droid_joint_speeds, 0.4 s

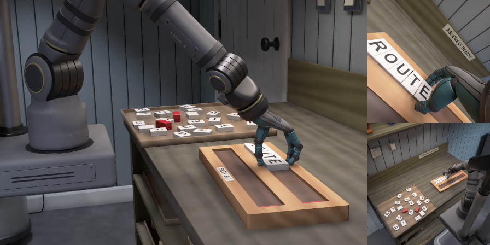R joints 50 30 22 109 33 12 -60, 501 -192 42, 0 0 -100, 100 -7 0, 50, tips 11 7 105, 18 70 105, 3 70 105. Torso joints 519. Base. Camera 93 -1165 369, 21 95 -23, 98 -22 -3

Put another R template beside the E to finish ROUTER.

[-0.03, -0.05, -0.03, 0.01, -0.01, 0.03, 0.04, 0.31, 0.002, 0.004, 0.000, 0.000, 0.000, 0.000, 0.000, 0.000, 0.000, 0.000, 0.000, 0.000, 0.000]
